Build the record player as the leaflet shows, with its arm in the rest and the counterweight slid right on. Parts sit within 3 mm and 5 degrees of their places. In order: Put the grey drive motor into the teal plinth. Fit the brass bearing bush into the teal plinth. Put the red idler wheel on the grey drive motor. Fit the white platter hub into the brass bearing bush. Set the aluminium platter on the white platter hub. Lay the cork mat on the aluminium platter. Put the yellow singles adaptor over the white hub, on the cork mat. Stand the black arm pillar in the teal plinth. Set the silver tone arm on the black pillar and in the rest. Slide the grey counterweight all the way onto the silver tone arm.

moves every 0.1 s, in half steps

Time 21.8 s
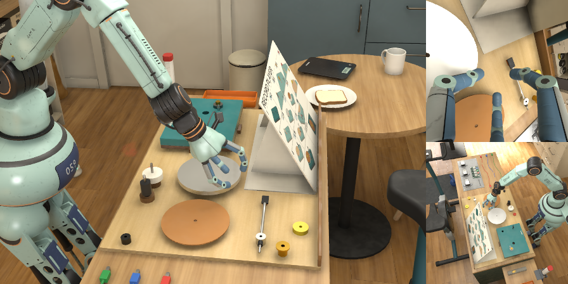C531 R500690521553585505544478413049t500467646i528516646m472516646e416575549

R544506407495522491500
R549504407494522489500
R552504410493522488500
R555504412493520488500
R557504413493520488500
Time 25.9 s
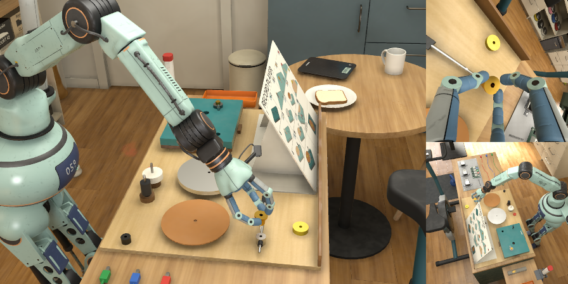C531 R516693488558577475498470405025t500476646i513507642m481514646e425591540

R437496589506508511500
R440496592503508509500
R441496594503506509500
R446496597503504508500m506490497
R452498596500502506500
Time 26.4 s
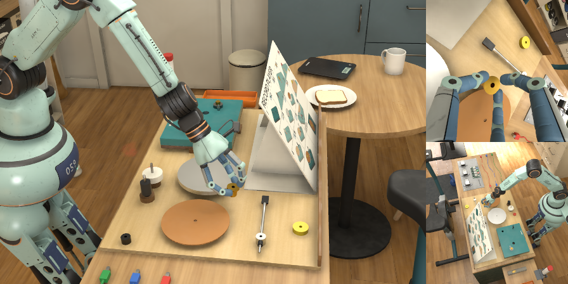C531 R501691514551582474495472404025t500476646i513507642m480513646e419575554

R456498599500500506500
R460496600500498504500
R466496600499498503500
R472494604499496503500
R481494603498492501500
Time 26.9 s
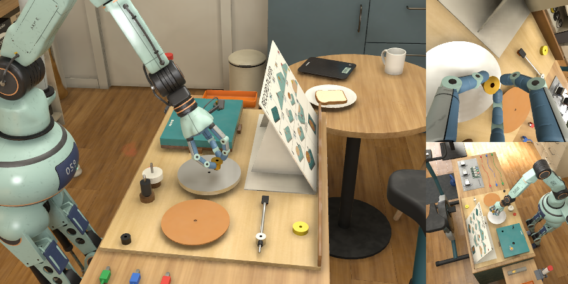C531 R493690539549583473497471404026t500476646i513507642m480513647e414567568

R485492604497492499500
R487492603497492499500
R487492603497490497500m506490496
R488492605499488496500
R489490604498488494500
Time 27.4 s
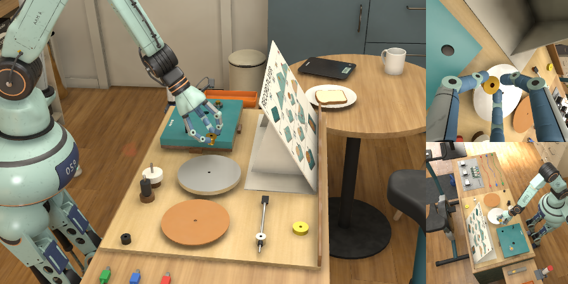C531 R489688568554581476505468405026t500476646i513507642m480513647e410563581

R489490604498488494500
R488492605498488494500
R489492604499488492500
R489490604499488492500
R488492600499488492500
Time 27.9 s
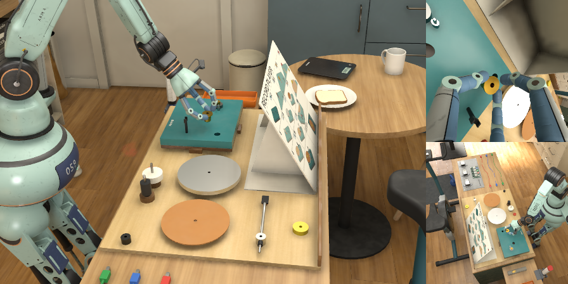C531 R486685600562576481514465407026t500476646i513507642m479513647e407562593

R488494600501488491500
R490498593501490491500
R492504582501492491500
R493516567502492493500
R496530540500494496500
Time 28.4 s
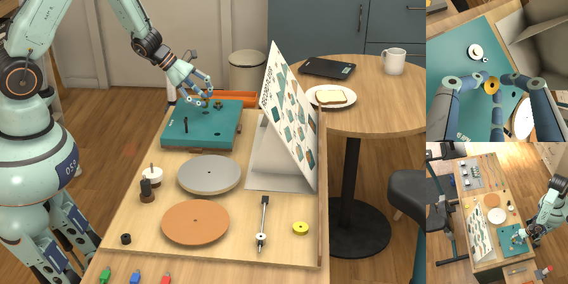C531 R484687622569571486519464409026t500476646i513507642m479513647e407565605

R498530518
R500516506
R501502502502500499500
hold
hold
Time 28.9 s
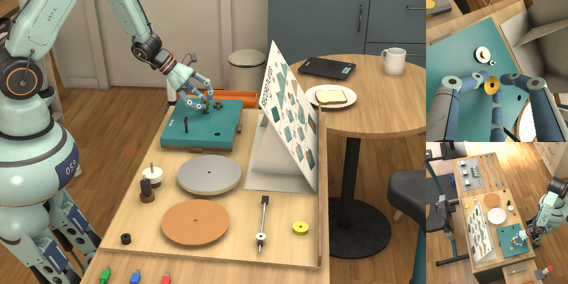C531 R484690624570570487519464409026t500476646i513507642m479513647e410568608

R500504500
R500506500
R500510500
R500512500
R500514500
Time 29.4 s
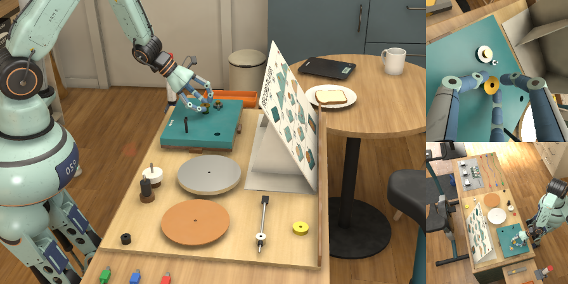C531 R484692624570570487519464409026t500476646i513507642m479513647e411569608

R498512501
R498508501
hold
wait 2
Rt500503499m504495498
R500498500t500501500m501500500
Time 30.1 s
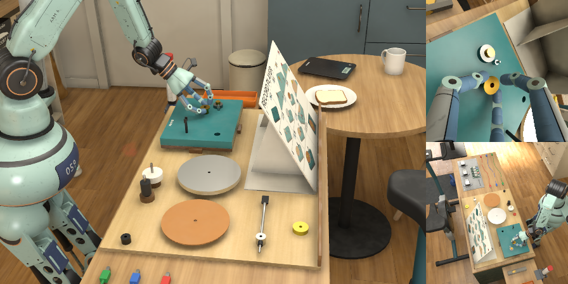C531 R484694624570570487519464409026t500476646i513507642m479513647e412571609

Rt500498500i502501500m498501500
R500496500t500496500i504502501m496502500
R500484500510498505500t500494500i508505502m494502500
R500474500521496511500i510506503m495502500
R500482496527496516500t500498500i509505503m497501500
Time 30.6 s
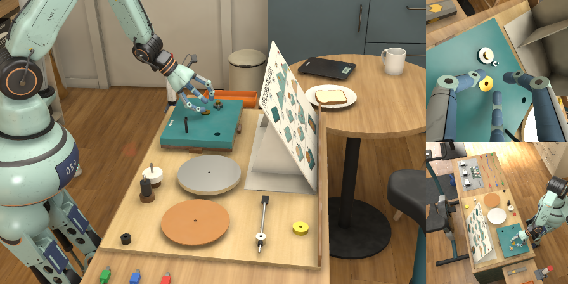C531 R484691624567574494522472406039t500470647i519511644m474515647e410567605

R501494497528496519500i507504502
R502498499527496522500
R501500497526496524500
R501500497521496528500
R502498499518494532500i501501501
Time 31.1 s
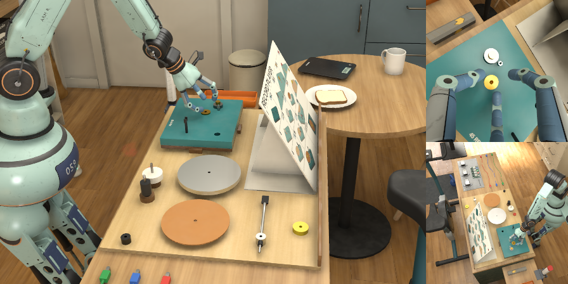C531 R484690624549586515528501404045t500469646i526515646m473516647e409564595

R503498501512494532500
R502500499504494535500
R502502499496494536500
R503502501489492534500
R501502502481492530500
